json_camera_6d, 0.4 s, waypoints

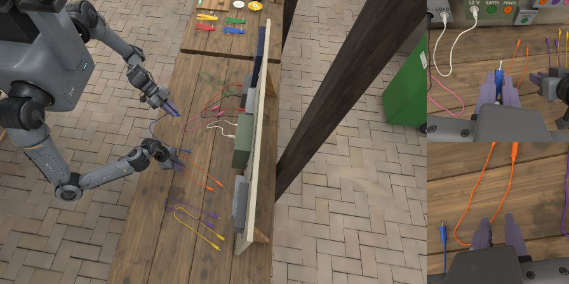R -159 122 1232, 49 48 73, -15 87 -47, 22. L -176 -132 1153, 65 64 40, -47 76 -45, 11. Base. Camera 1242, 0 -48 -88
{"right": {"position": [-0.159, 0.122, 1.232], "rotation": [0.855, -0.119, -0.504, -0.155, 0.870, -0.468], "gripper": 0.022}, "left": {"position": [-0.176, -0.132, 1.153], "rotation": [0.596, -0.108, -0.795, -0.469, 0.757, -0.455], "gripper": 0.011}, "base": [0.000, 0.000, 0.000]}

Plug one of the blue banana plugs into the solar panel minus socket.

{"right": {"position": [-0.159, 0.121, 1.232], "rotation": [0.855, -0.119, -0.505, -0.155, 0.870, -0.468], "gripper": 0.022}, "left": {"position": [-0.183, -0.127, 1.170], "rotation": [0.624, -0.081, -0.777, -0.475, 0.750, -0.460], "gripper": 0.000}, "base": [0.000, 0.000, 0.000]}
